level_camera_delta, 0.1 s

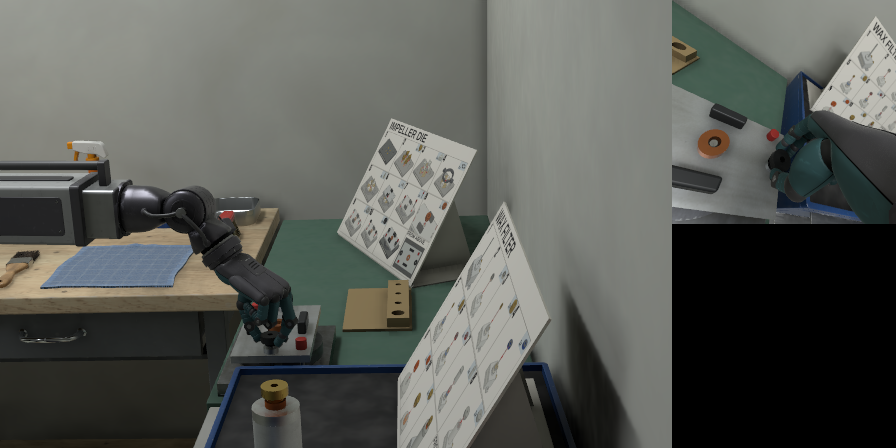R -130 581 1392, -1 100 1, 94 1 -34, 23, tips 15 29 121, 23 69 123, 6 67 123, -8 28 68, -16 30 59. Base. Camera 1573, -1 28 96, 100 4 0

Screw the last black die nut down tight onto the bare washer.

R502499501499557500485t502510497i499493499m500492498r500500499l500501500 B500500500
